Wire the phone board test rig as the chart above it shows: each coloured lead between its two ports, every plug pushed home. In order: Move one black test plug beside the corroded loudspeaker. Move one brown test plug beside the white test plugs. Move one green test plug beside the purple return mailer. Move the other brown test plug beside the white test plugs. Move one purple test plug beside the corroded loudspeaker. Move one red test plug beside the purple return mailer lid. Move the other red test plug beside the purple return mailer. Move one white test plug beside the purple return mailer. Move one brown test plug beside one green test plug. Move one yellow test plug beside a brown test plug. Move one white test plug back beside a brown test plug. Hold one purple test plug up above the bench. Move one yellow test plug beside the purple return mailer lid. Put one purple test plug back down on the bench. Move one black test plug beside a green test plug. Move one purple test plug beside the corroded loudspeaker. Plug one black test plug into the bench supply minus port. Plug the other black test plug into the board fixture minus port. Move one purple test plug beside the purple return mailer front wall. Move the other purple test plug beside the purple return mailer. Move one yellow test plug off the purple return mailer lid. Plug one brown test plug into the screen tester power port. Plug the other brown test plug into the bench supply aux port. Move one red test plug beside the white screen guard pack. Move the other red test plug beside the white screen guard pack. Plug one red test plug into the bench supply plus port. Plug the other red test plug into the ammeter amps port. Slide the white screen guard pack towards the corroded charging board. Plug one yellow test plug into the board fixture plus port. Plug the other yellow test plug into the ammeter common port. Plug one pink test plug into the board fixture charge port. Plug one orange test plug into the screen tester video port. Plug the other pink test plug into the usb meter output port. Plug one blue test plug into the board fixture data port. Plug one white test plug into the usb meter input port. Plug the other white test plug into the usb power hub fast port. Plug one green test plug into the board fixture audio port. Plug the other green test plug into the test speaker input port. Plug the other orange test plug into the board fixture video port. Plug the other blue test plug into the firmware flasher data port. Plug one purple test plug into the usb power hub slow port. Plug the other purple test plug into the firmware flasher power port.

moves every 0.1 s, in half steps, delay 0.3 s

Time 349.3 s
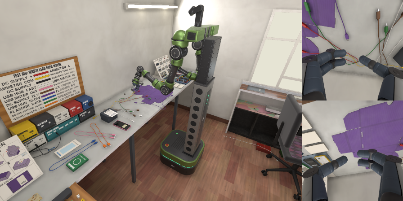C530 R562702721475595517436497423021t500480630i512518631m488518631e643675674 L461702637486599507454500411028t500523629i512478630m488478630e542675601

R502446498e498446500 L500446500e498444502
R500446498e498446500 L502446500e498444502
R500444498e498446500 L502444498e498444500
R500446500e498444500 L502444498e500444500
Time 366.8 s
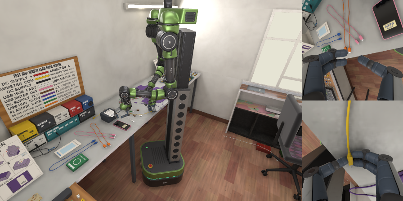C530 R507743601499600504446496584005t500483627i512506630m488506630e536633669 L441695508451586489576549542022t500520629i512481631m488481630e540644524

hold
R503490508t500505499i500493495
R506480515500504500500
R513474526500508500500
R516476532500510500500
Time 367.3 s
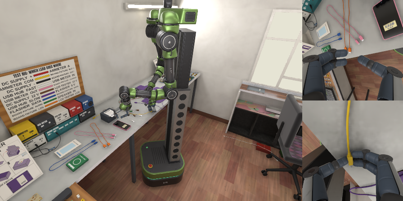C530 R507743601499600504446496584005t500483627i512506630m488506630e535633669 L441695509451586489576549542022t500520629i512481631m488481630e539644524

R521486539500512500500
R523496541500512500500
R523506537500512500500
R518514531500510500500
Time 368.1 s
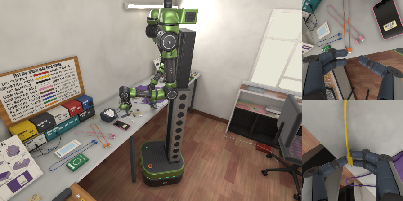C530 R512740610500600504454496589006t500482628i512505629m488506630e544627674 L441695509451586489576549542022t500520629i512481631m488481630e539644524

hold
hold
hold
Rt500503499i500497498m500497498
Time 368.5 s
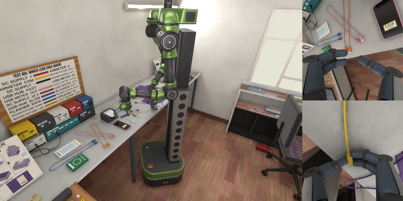C530 R513743612500600504456497590006t500483628i512506630m488506630e546627672 L441695508451586489576549542022t500520629i512481631m488481630e539644524

R500502502t500500501i500499500m500499500
Rt500498500i500501500m500501500
Rt500497500i500503500m500503500
Rt500496500i500504499m500504499
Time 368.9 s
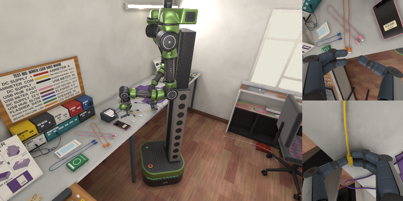C530 R513743612500600504456497590006t500483627i512506630m488506630e546627672 L441695508451586489576549542022t500520629i512481631m488481630e539644524

Rt500494501i500509500m500509500
Rt500493502i500512500m500511500
Rt500492503i500509500m500508500
Rt500492503i500504500m500504500
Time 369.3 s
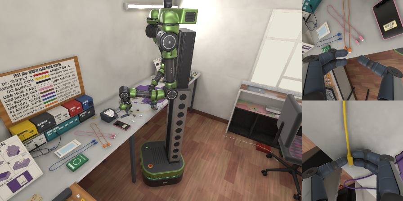C530 R513743612500600504456497590010t500481627i512508630m488509630e546627672 L441695509451586489576549542022t500520629i512481631m488481630e539644524

R500500500t500492504i500501501
R500492500
R500480500t500493504
R496458499502502500500t500495503
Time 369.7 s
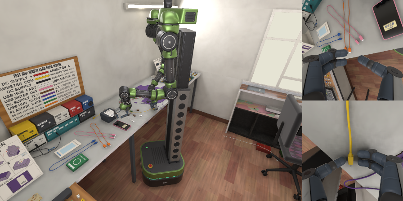C530 R513743612500600504456497590024t500477627i512518630m488518630e546627672 L441695509451586489576549542022t500520629i512481631m488481630e539644524

R488434496502504500500t500502500
R472428494502512500500t500507499
R455440490500520498500t500510498
R437458488500528498500t500508499
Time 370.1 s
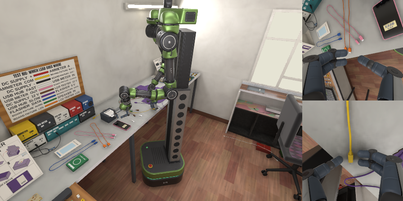C530 R512740612500600504456496590032t500469631i512519631m488518630e548626673 L441695509451586489576549542022t500520629i512481631m488481630e539644524

R427468487500532498500t500505499
R405478484502540496500
R378488480502552496500
R364498478501558494500
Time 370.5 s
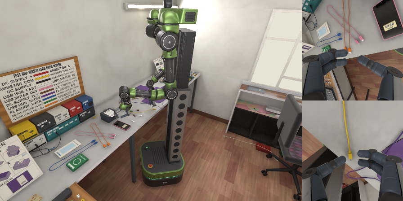C530 R506730611501600504465497594023t500478630i512519631m488518630e560624661 L441695509451586489576549542022t500520629i512481631m488481630e539644524

R364504476501558494500
R389510482501548496500 L500500502
R421520486500534498500
R457520492500520500500
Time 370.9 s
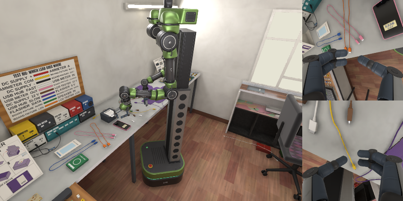C530 R489728608504600504490496599021t500480629i512519631m488518630e557631645 L441695508451586489576549542022t500520629i512481631m488481630e539644524

hold
hold
hold
hold
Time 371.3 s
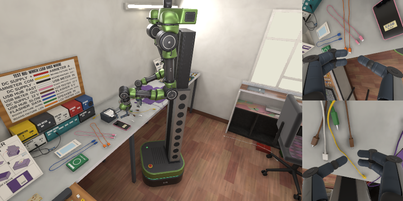C530 R474730605508600503512496599021t500480629i512519631m488518630e547637640 L441695509451586489576549542022t500520629i512481631m488481630e539644524

hold
hold
R492514503500496500500
R481530506500494500500
R475546507500492500500
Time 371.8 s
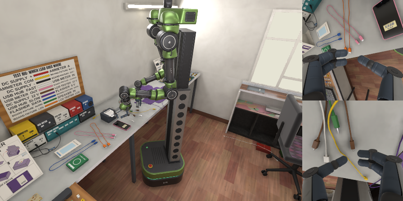C530 R473731605507600503514496599021t500480629i512519631m488518630e547637640 L441695509451586489576549542022t500520629i512481631m488481630e539644524

R475552507500492500500
R483550504
R492542503500496500500
R498534502
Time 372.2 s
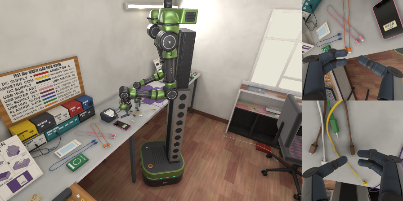C530 R470736606507600503511496599021t500480629i512519631m488518630e543638638 L441695509451586489576549542022t500520629i512481631m488481630e539644524

R500528500
R502518500
hold
Rt500498502i500501500
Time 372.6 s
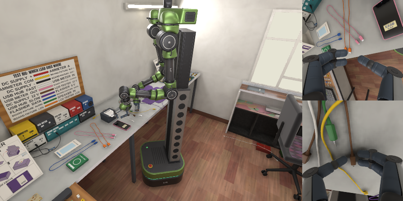C530 R469742606508600503508496600021t500480629i512519631m488518630e538641636 L441695509451586489576549542022t500520629i512481631m488481630e539644524

Rt500497503
Rt500497504i500501501
Rt500496504
Rt500501503i500496501m500495500
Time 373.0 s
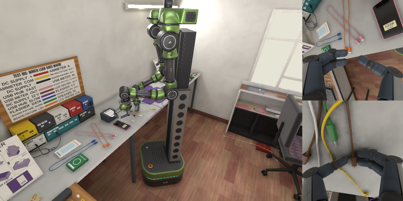C530 R468743606507600503508497600019t500482627i512519630m488518630e537641636 L441695508451586489576549542022t500520629i512481631m488481630e539644524

Rt500502503
hold
Rt500502502i500495500m500495500
Rt500502502m500495500
Rt500502502i500496500m500495500
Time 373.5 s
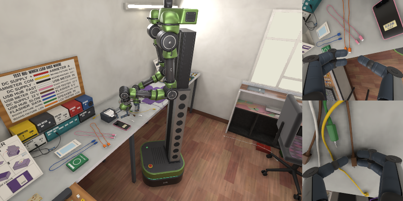C530 R468743605507600502508497600017t500482627i512518630m488517630e537641636 L441695508451586489576549542022t500520629i512481631m488481630e539644524

Rt500498502i500496501m500500501
Ri500496501m500501500
Ri500499501
Rt500501501i500500499m500497498
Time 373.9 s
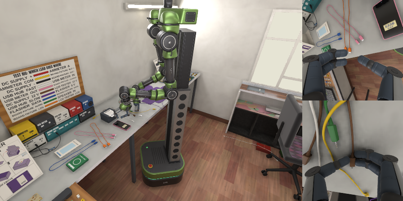C530 R468743605507600503508497600008t500486627i512512630m488511631e537641636 L441695508451586489576549542022t500520629i512481631m488481630e539644524

Rt500504499i500498499m500494497
Rt500506498i500497498m500493497
Ri500496498
hold
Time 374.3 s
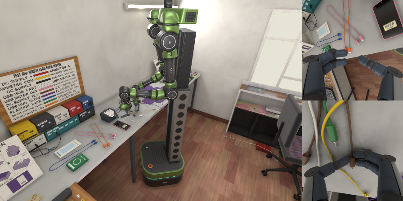C530 R468743606507600503508497600008t500485627i512510630m488512631e537641636 L441695509451586489576549542022t500520629i512481631m488481630e539644524

hold
hold
R503498504499498496500
R503486506495494493500
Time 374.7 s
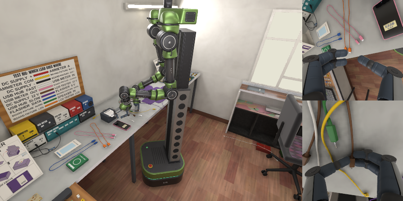C530 R468744606507600503508497600005t500487626i512510629m488510630e537641636 L441695508451586489576549542022t500520629i512481631m488481630e539644524

R500476512493492491500
R493468521493488493500
R481464540497486496500
R468462560500484498500
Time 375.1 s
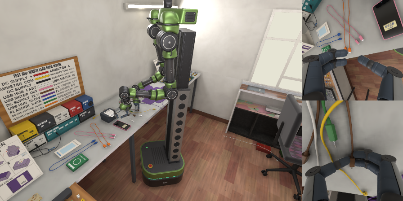C530 R469743606509600502506498600006t500487627i512510629m488510630e537641635 L441695509451586489576549542022t500520629i512481631m488481630e539644524

R462462580504482501500
R464462594506482503500
R471462601505480505500
R477462604505480507500
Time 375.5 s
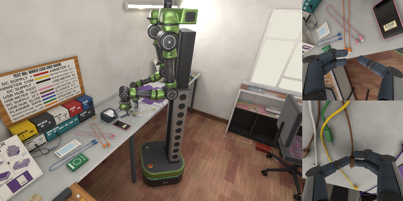C530 R465737613511599500499500600006t500487627i512510629m488510630e536641631 L441695509451586489576549542022t500520629i512481631m488481630e539644524

R477462604505478509500
R475462602505478509500
R471464599503478508500
R463464598503478508500
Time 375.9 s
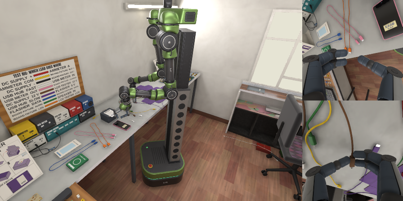C530 R460731629507600503488498599006t500487627i512510629m488510630e532642625 L441695509451586489576549542022t500520629i512481631m488481630e539644524

R457464595505476511500
R450464592506476513500
R443464585508476515500
R440466577510480515500
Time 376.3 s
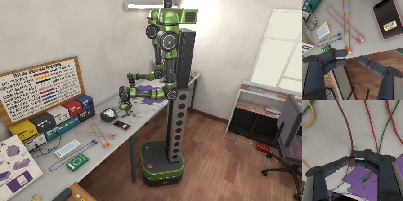C530 R455725645501600505476496597006t500487627i512510629m488510630e525644623 L441695509451586489576549542022t500520629i512481631m488481630e539644524

R445470564510482515500
R457476549508486513500
R474486531
R488492515503496504500
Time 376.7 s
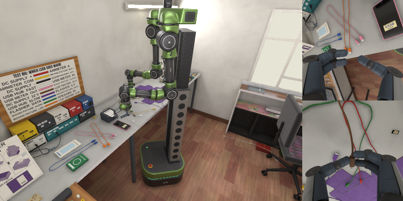C530 R446720657493599508466491593006t500487627i512510629m488510630e516645626 L441695509451586489576549542022t500520629i512481631m488481630e539644524

hold
hold
hold
R514500484498500502500 L508506515500500498500
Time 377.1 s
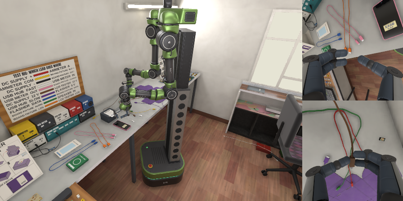C530 R440717664487599511460485591006t500487627i512510629m488510630e512645628 L441695509451586489576549542022t500520629i512481631m488481630e539644524

R529500465496500501500 L514516536501496494500
R546500439492500501500 L524530566502492486500
R558500423492500501500 L533542591503490480500
R558500425492500503500 L542552614503488476500
R548500438492500503500 L546560629505488474500
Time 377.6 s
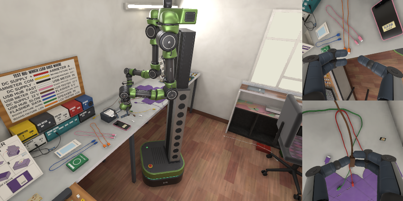C530 R442717662487599510460485591006t500487627i512510629m488510630e514645627 L442696511452587489577548543022t500520629i512481631m488481630e540644524

R531500462 L547562635506486472500
L547564639508486471500
L547564639508486471500
R502500498 L547564639508486471500
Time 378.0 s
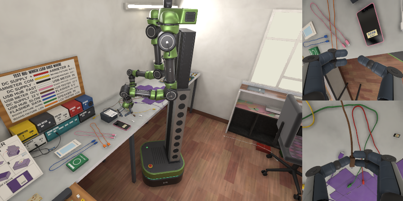C530 R450717650486599506461489591006t500487627i512510629m488510630e525644621 L447704527463592487579538548022t500520629i512481631m488481630e540644521

L549564639508488471500
L549564637508488471500
L546562631510488471500
L540558616509490475500
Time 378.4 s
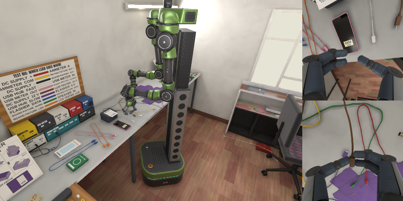C530 R452718648485599504461490591006t500487627i512510629m488510630e527643620 L455715549479597487580524555022t500520629i512481631m488481630e534645519

L529552588509492481500
L521546559506496487500
L512530532
L506516513
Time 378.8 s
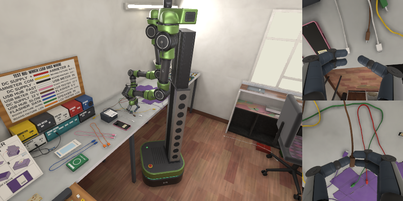C530 R452717648485599504461490591006t500487627i512510629m488510630e527643620 L463725571495599489578510561022t500520629i512481631m488481630e523645523

hold
hold
hold
hold
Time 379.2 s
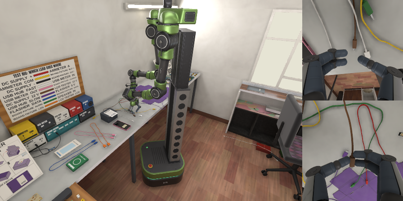C530 R452718648485599504461490591006t500487627i512510629m488510630e527643620 L465731578502600491578504563022t500520629i512481631m488481630e518645527

hold
L495514507500496500500
L488528517500492500500
L483544522500490500500
L483550522500490500500
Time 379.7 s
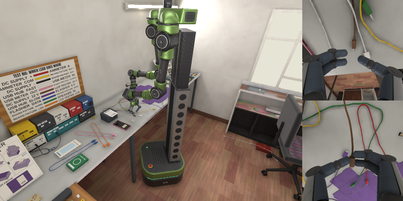C530 R452718648485599504461490591006t500487627i512510629m488510630e527643620 L465731578502600492578504563022t500520629i512481631m488481630e518645527

L488550515
L495544507
L500534502502498502500
L502528500
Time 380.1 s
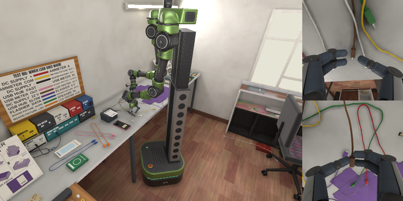C530 R452718648485599504461490591006t500487627i512510629m488510630e527643620 L463738582502600492574504567022t500520629i512481631m488481630e513644531

L502518498
hold
Lt500502503
hold
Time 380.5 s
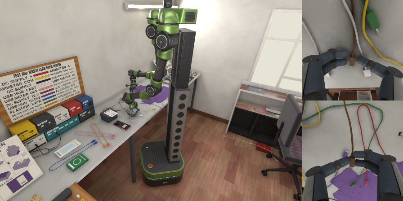C530 R452717648485599504461490591006t500487627i512510629m488510630e527643620 L462743583502600492574504568021t500518627i512481630m488481630e509643533

Lt500503504
hold
Lt500504505
Lt500498503i500504501m500505500
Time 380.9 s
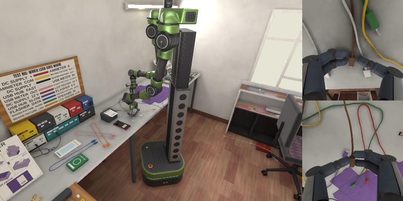C530 R452718648485599504461490591006t500487627i512510629m488510630e527643620 L462743583502600493574503568021t500518627i512481630m488481630e509643533

hold
Lt500498502i500505500m500505500
Lt500500502i500505500m500505500
Lt500503502i500505500m500505500
Li500504501m500505500
Li500504501m500505500
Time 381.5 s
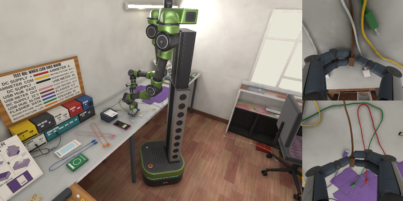C530 R452717648485599504461490591006t500487627i512510629m488510630e527643620 L463743583502600494574503568015t500517627i512484630m488485631e509643533

Lt500503503i500504501m500505500
Lt500503503i500504501m500505500
Li500504501m500501500
Li500504501m500499500
